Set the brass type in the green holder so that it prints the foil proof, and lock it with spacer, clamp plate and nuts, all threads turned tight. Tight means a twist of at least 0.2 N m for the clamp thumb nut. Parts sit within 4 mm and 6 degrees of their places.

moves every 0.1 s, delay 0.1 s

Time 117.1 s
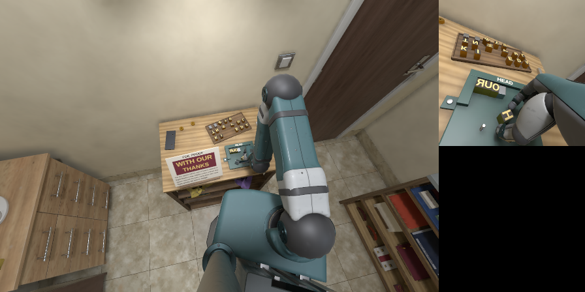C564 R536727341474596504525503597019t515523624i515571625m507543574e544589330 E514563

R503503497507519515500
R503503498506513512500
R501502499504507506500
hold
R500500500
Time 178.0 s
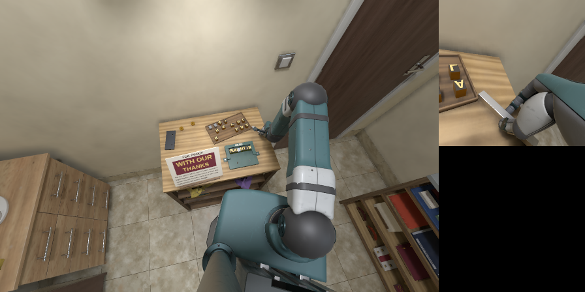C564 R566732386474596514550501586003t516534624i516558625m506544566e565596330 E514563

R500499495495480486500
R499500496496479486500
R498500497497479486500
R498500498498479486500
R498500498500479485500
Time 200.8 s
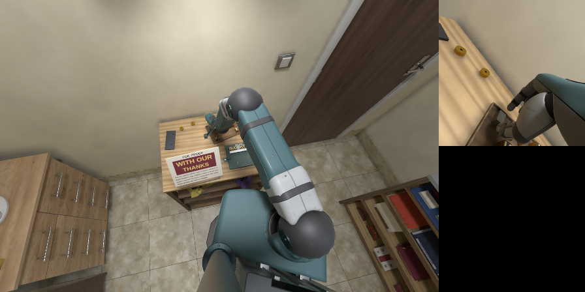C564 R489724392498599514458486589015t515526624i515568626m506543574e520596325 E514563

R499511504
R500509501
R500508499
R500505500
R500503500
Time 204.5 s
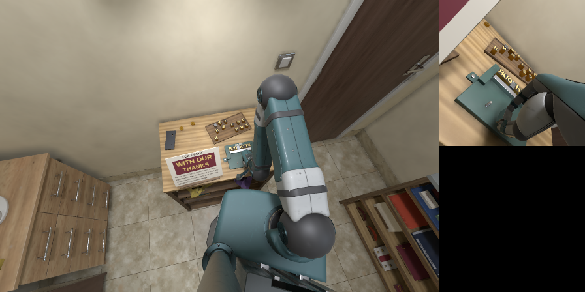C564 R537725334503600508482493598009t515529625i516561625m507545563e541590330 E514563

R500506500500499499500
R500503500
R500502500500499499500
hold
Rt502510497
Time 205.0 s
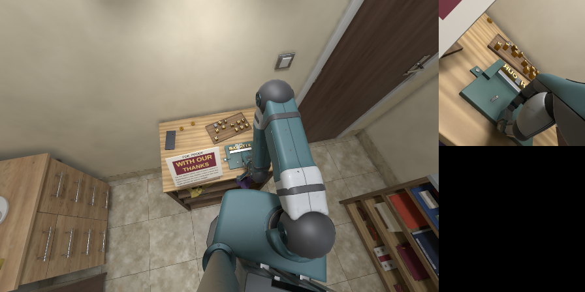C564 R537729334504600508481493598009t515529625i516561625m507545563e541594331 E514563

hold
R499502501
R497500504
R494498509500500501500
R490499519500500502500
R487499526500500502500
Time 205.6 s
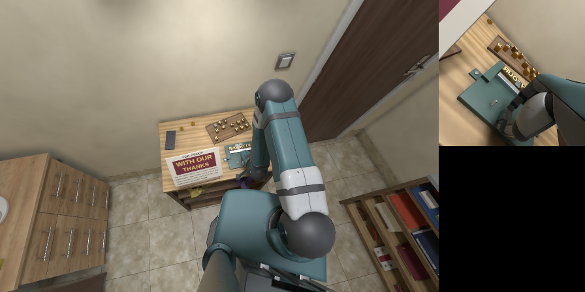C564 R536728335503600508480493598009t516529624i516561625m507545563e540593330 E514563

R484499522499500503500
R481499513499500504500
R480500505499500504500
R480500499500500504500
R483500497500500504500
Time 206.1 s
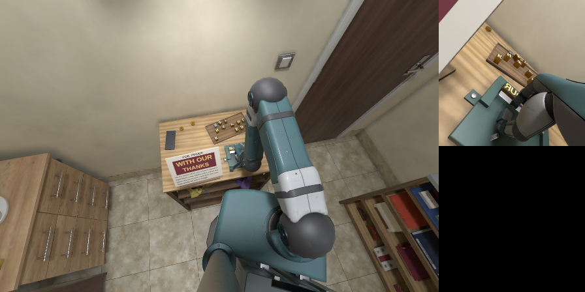C564 R527728344498600506481494598009t516529624i516561625m507545563e535591329 E514563

R487500497500500503500
R491500498500500502500
R494501498
hold
R499500500
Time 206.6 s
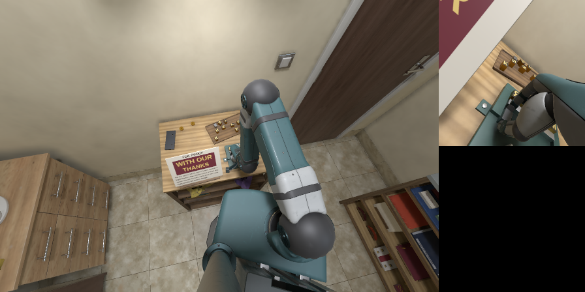C564 R521728343493600506481493598009t516529624i516561625m507545563e530591328 E514563

hold
R499500500500500500500
Rt501508498i500494499
Rt500503500i500498500
R499501500t500499500i500501500
Rt500497500i500503499
R500500500t501496500i500504500
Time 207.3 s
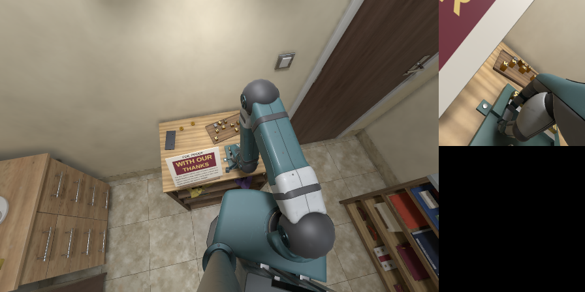C564 R520728343493600506481493598010t515528625i515562626m507545563e529591328 E514563

R501495499i500503500
R501490498t500499500i500503500m500500502
R500483500i500502500m500497504
R498479505499501501500i500502500m500498508
R494483520497505504500m500499507
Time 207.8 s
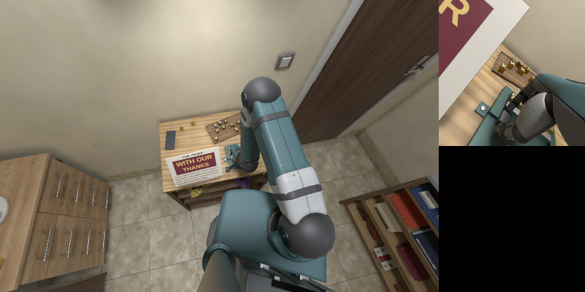C564 R521725342493600506481493598015t515525624i515567625m507544565e530587326 E514563

R490490536495509506500m500500503
R487495549494512508500m500500502
R485497556493515510500m500500502
R485500557494515510500m500501503
R485502556495515510500m500500502
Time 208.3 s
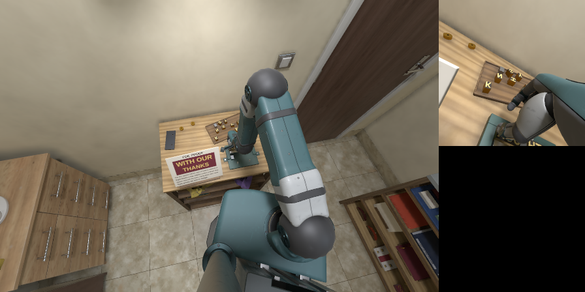C564 R514719362481598499498501600015t515525624i515568625m507542571e531581324 E514563

R486505555496515510500m500501502
R487507552496514510500
R488507545497513509500
R491506537498510507500
R494505527499507505500
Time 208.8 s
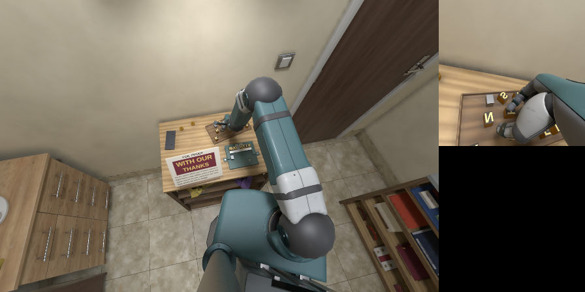C564 R506722390463593498524511596016t515525624i515568625m507543574e531590327 E514563

R496504519500506504500
R498502510
hold
hold
hold
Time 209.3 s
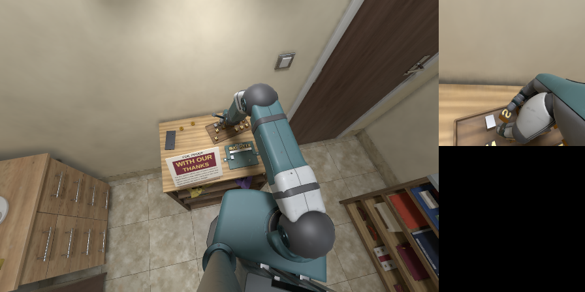C564 R503724399458591500531514594016t515525624i515568625m507543574e530596329 E514563

hold
R500501501502500500500t500501500i500499500
R501501502505499500500t500505499i500495499m499500499
R501503503507498500500t500503500i500497500m499500500
R501504504508498500500t500504499i500496499
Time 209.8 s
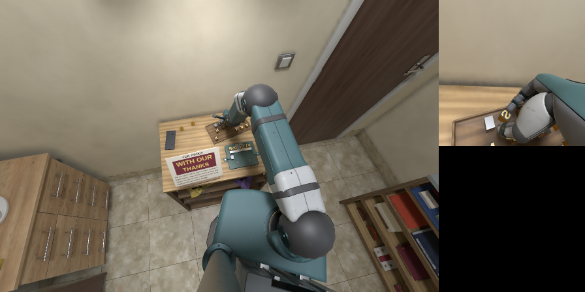C564 R503724399458591504530510595012t515528624i515566625m506543574e530597329 E514563

R501504505508498500500t500499500i500501500
R501503504507498500500t500503499i500497499
R501506502505499500500t500498501i500502501
R501511501t500502500i500498500
R500511500501500500500t500506499i500494499m500500497
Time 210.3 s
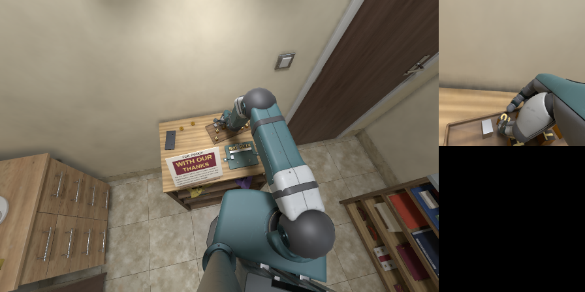C564 R504727401458590513527499596010t515529624i516565625m506543574e531601330 E514563

R500508500t500499500i499500500m501500500
R500504500t500498500m500500501
Rt500496501
Ri500501500
hold
Rt500505500i501495500
R500500500t500506500i500496500
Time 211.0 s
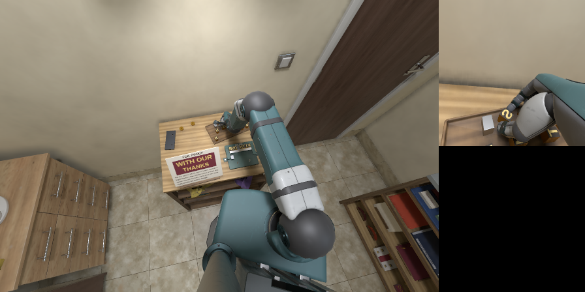C564 R504730402458590514527498596011t515528624i515565625m506543574e531605330 E514563

Ri500496500
Ri500495500
Rt500502499i500497499
Rt500506498i501494498m500500498
Rt501509497i502492497m500500497
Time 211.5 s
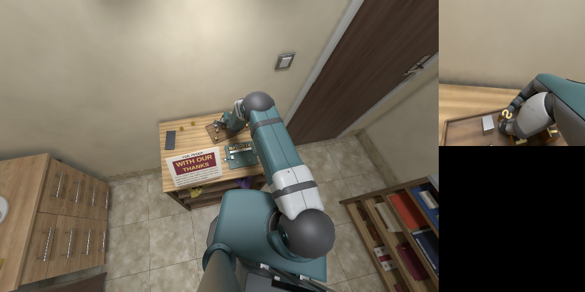C564 R504730402458590514527498596005t515532625i515561626m506543574e531605330 E514563

R500495500
R501488499t501509498i501492498m500500497
R502479497m500500497
R504474492m500500497
R511478477499501500500m500500497
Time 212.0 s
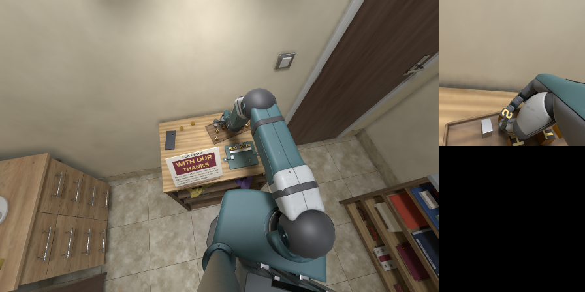C564 R504725401458590514527498596003t515534624i516560625m506544570e531600329 E514563

R519487461499502500500
R524494451499502500500m500500497
R526497447498503500500
R526499446498503500500m500500497
R526501446498503500500
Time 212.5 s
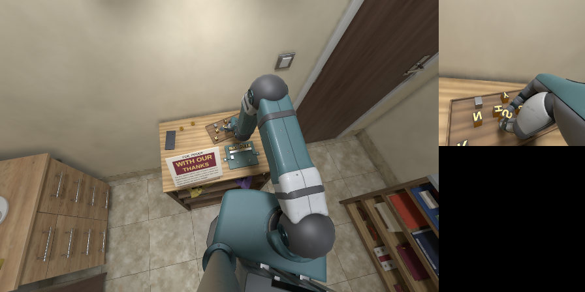C564 R514718381458590514531499595004t515534624i516560626m506544566e534586327 E514563

R526502446498503500500m500500497
R526504445498504500500
R526505446498504500500
R526506447498505500500
R524506452498505500500
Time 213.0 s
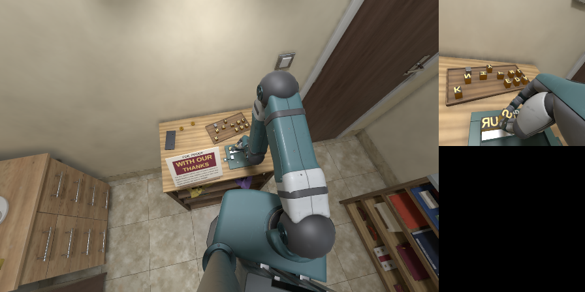C564 R528719352460590514537502593004t515534624i516560626m506544563e540585328 E514563

R520507459499504500500
R514513472499503500500
R508518484499502500500
R503516494
R501511498499499499500
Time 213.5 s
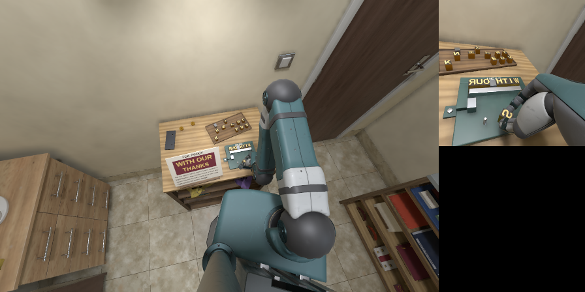C564 R537724334461591516544503590003t515534624i516560626m506544563e546596331 E514563

R499505500498494495500
R499502502496488490500
R498501503495482486500
R497501503495479485500
R497501502496478484500
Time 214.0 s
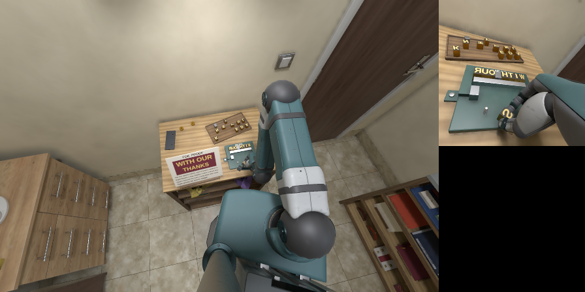C564 R538728334471596506530503595004t516533624i516560625m506544563e545594331 E514563

R497501501497477484500
R497501500499476484500
R496501500500476485500
R496501499501476485500
R497501499503476485500
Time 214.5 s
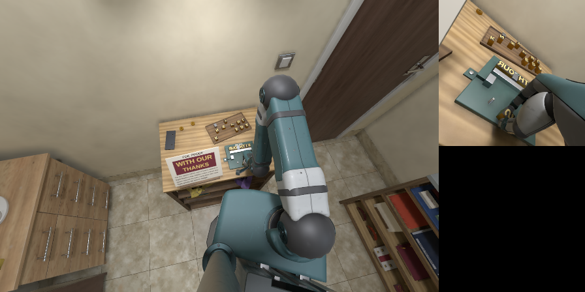C564 R537728334499600497489503599004t516533624i516560625m506544563e542589329 E514563

R497501499504476485500
R497501498505476485500
R497502497507477486500
R497502497509478486500
R498502497509480487500
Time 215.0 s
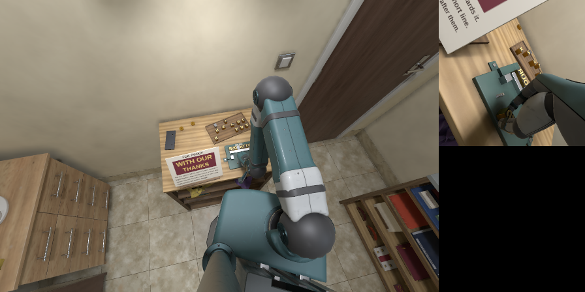C564 R537728334525596511450503586004t516533624i516560625m506544563e537591329 E514563

R499502497509482488500
R500502498509485490500
R500502498508489492500
R500501499505494495500
hold
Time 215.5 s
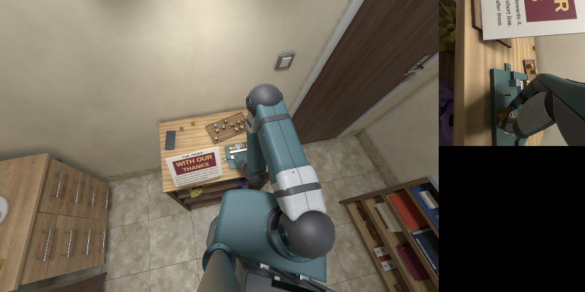C564 R537729333536587533428504569004t516533624i516560625m506544563e534598330 E514563

hold
Rt500506498i501494498m500501500
R500500501500500500500t500502499i500498499
R500499501t500499500i500501500m500499500
R500499501499501501500t500497500i500503500m500499500
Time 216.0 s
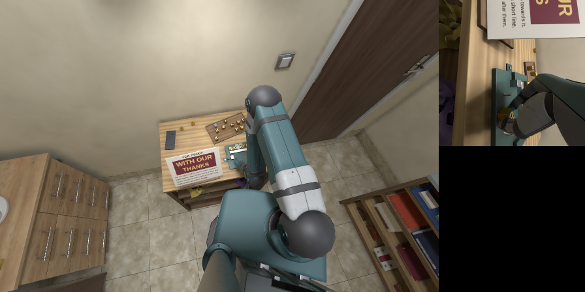C564 R537729333537585537425504566005t516533624i515561625m506545563e534599330 E514563

R501498501496507505500t500495500i500505500
R502497502492514510500t500490500i500510500m500501504
R502496503488521514500t500492500i500508500m500500504
R502496504487525517500m500500509
R502496503489528518500t500499500i500501500m500499507
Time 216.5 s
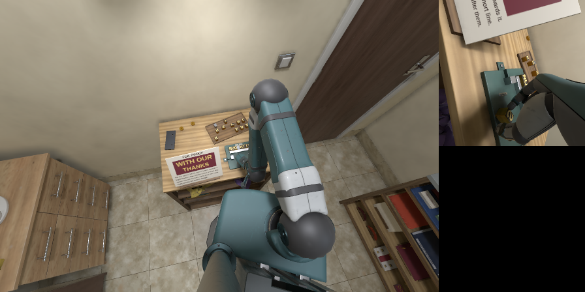C564 R537728333531593521439503579017t516524624i515569625m506544566e536593329 E514563

R503496502492530519500m500500506
R504497501494531519500
R504498501496531519500
R504500500498530519500m500500501
R504502499501530520500
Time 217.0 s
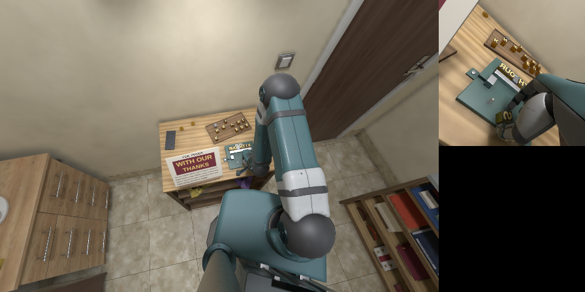C564 R537726334497600497493503600019t516523624i516571625m506543573e542588329 E514563

R505503499503530520500
R504503498505528521500
R504504497508526521500
R504504496509524520500
R503504497509519517500
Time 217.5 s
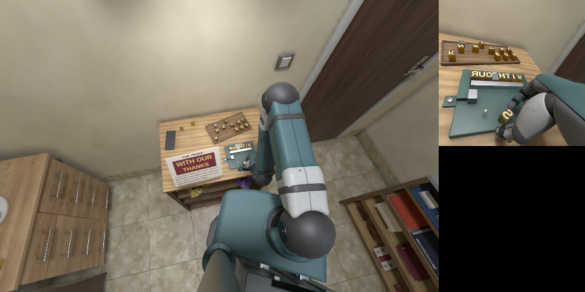C564 R538728333462591516543502590019t516523624i516571625m506543574e546597332 E514563

R502503498508513513500
R501501498505507507500
hold
hold
R500501500500500500500
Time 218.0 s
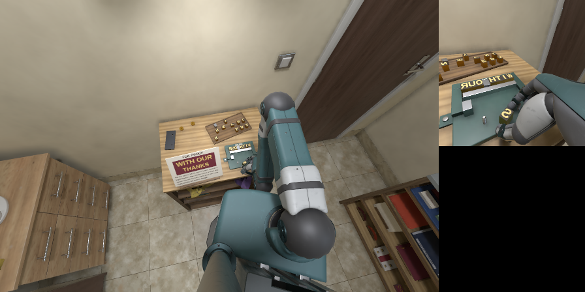C564 R538728333452582531557502582019t516523624i516571625m506543574e547608333 E514563

Rt500505500i500495500
R500500500
Rt500505500i500495500
Rt500505500i500495500
Ri500495500
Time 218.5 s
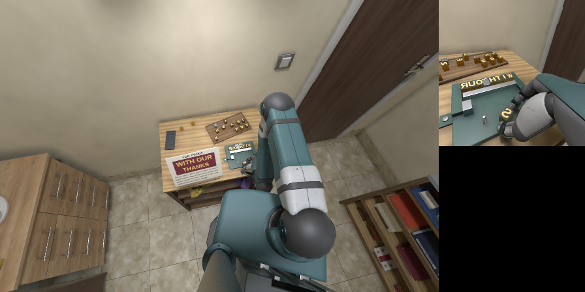C564 R538728333452582531557502582012t516528624i516566625m506543574e547608333 E514563

Rt499504500i500495500
Rt500503499i500496499
Rt500507498i501493498m500500498
R500501500500499499500t501509497i501491497m500500497
R500501502497495495500i501492497m500500497
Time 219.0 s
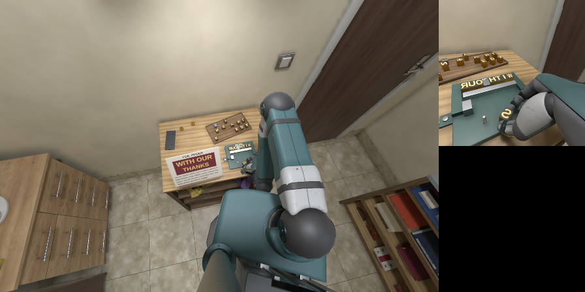C564 R538728333452582531556502582009t515530624i516563626m506543573e547608333 E514563

R500502503493490490500t501510497i501490497m500500497
R499501504492486486500m500500497
R498501503492483484500i501492498m500500497
R497501503493481484500
R497501502494479484500t498510498i501491498m500500497
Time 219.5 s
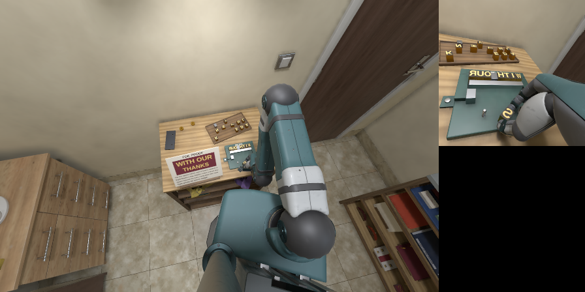C564 R538729334467593512537501593008t517530624i515563625m507544568e546599332 E514563

R496501501495478484500
R496501501497478484500
R497501501498477485500m500500497
R497501501499477485500
R497501500501478486500
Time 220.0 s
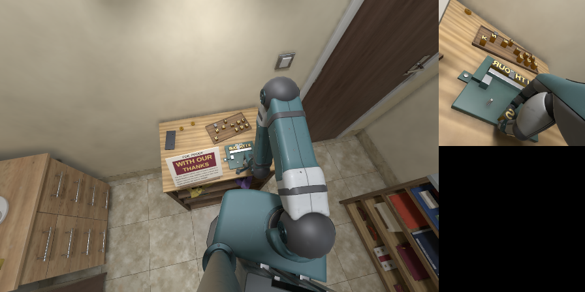C564 R538729334493600498498502600008t515530624i515563625m507544565e543592330 E514563

R497501500502480487500m500501499
R498501500502483489500
R498502500502487492500
R499501500501493496500
R500501500
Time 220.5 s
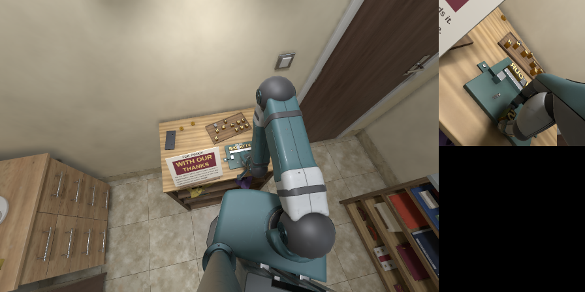C564 R537729334513599502469502595008t515531624i515563626m507544563e540591330 E514563

hold
hold
R498499502
R495498506500501501500
R490498514500501502500t502510497
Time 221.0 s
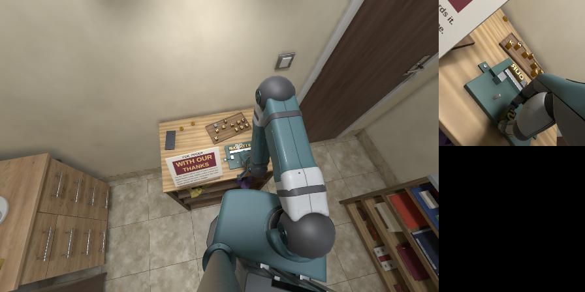C564 R537729334513599502469502595008t514530624i515563626m507544563e540590329 E514563

R486499521499500502500
R486500521499500502500
R486500518500500502500
R486499510500500503500
R485499502499500503500
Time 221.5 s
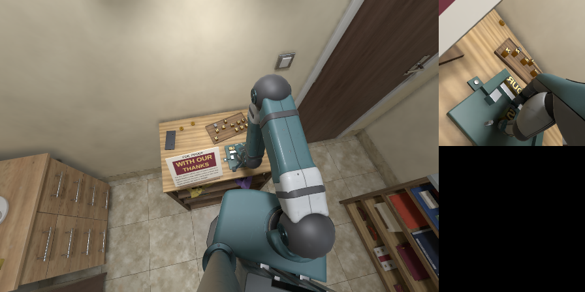C564 R531729343509600501469502595008t515531624i515563626m507545563e536588328 E514563

R487500497499500503500
R489501497
R492501498499500502500
R495500499
hold
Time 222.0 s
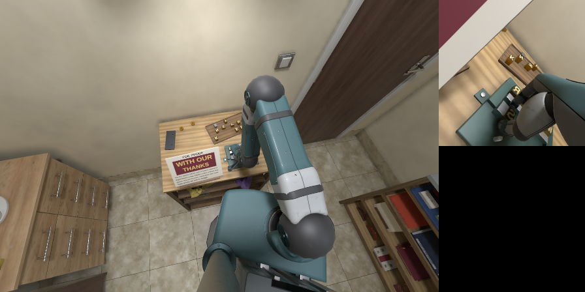C564 R524729343505600499469502595008t515531624i515563626m507545563e532588327 E514563

hold
Rt502507499i501492498
R499501500t501502499i501497499
Rt500499500i500501500
R500500499t500497500i500504500
R500495499t500496500i500505500
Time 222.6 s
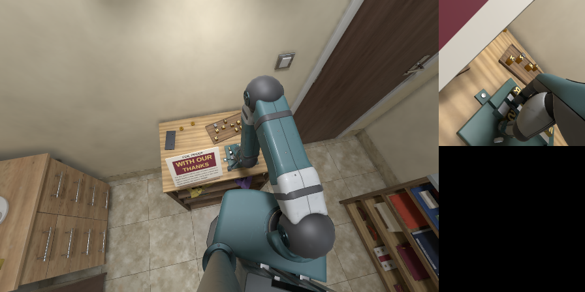C564 R524729343505600499469502595010t514529624i515564626m507545563e531588327 E514563

R500489499
R500483499m500499503
R499478501t501499500m500500506
R494473507499498499500m500500506
R486472516498496498500m500500506
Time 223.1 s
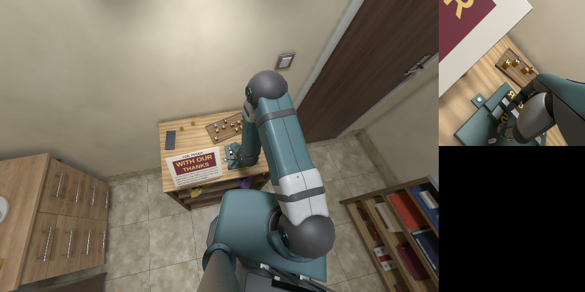C564 R524722343505600499469502595016t514526624i515569626m507544566e532581325 E514563

R475482529496493497500m499500505
R467495540494491496500m500499504
R464506544494490495500m500500502
R466513540495491496500m500500502
R471515533496493497500
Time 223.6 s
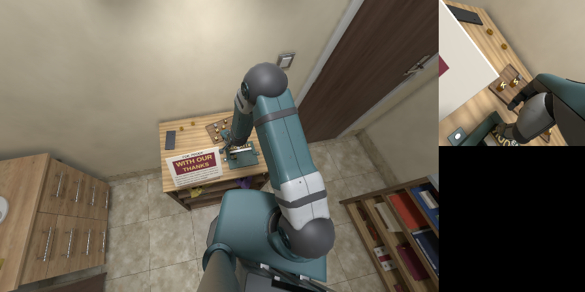C564 R513715357510599494459510591016t515525624i515569626m506543573e527574320 E514563

R477515527497495497500
R482513520498496498500
R487509514499497499500
R493504507
R498501502500500500500
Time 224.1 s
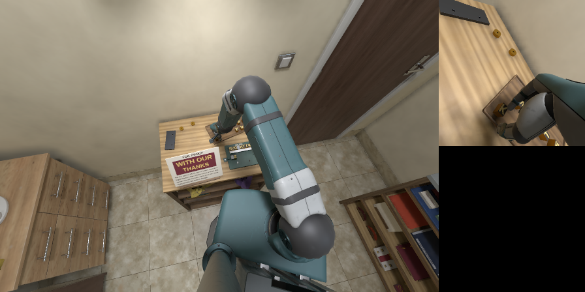C564 R500723372517598488450519584016t515525624i515569626m506543574e522585323 E514563

R500500500500500500500
hold
R500501500i500499500
R498504503
R496508506
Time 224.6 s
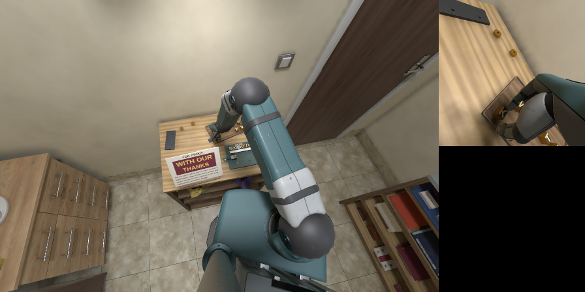C564 R499724373517598488449519584016t515525624i515569626m506543574e521586323 E514563

R496512506
R498514502
R500512500
R501508500
R501504500
